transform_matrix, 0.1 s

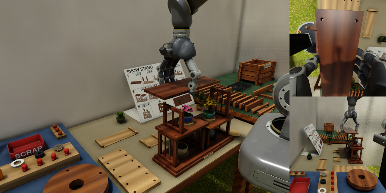R 449 -52 280, 1 0 -100, 98 -22 1, 104, tips 0 -66 176, 30 61 178, 0 61 178, -30 62 178. Base. Camera 61 625 524, 60 -72 -35, -78 -63 -3
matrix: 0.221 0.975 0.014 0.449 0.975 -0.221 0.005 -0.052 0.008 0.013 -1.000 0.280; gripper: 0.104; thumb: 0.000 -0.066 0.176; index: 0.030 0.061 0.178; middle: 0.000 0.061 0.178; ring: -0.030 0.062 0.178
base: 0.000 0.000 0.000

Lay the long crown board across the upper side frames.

matrix: 0.222 0.975 0.003 0.432 0.975 -0.222 0.001 -0.060 0.001 0.002 -1.000 0.279; gripper: 0.089; thumb: 0.000 -0.038 0.175; index: 0.030 0.045 0.178; middle: 0.000 0.046 0.178; ring: -0.030 0.046 0.178
